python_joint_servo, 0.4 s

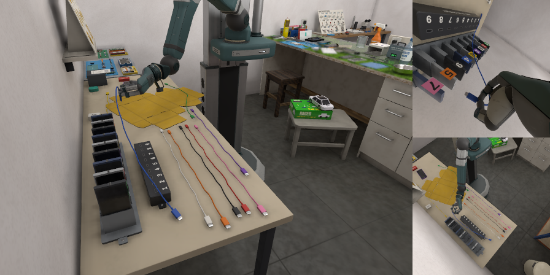R joints 55 53 100 -55 -84, 446 -607 236, -4 -99 -16, 100 -4 0, 0, tips 16 39 107, 19 52 110, 6 46 62. Torso joints 685. Base. Camera 1341 -569 556, -82 26 -51, 30 95 0
arm.servo_j([0.960, 0.923, 1.740, -0.962, -1.469])
arm.gripper.move(0.000)
arm.move_thumb(0.016, 0.039, 0.107)
arm.move_index(0.019, 0.052, 0.110)
arm.move_middle(0.006, 0.046, 0.062)
torso.move(0.685)
base.move(0.000, 0.000, 0.000)

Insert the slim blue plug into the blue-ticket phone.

arm.servo_j([0.935, 0.939, 1.702, -0.942, -1.458])
arm.move_thumb(0.019, 0.054, 0.098)
arm.move_index(0.022, 0.036, 0.098)
arm.move_middle(0.007, 0.046, 0.062)
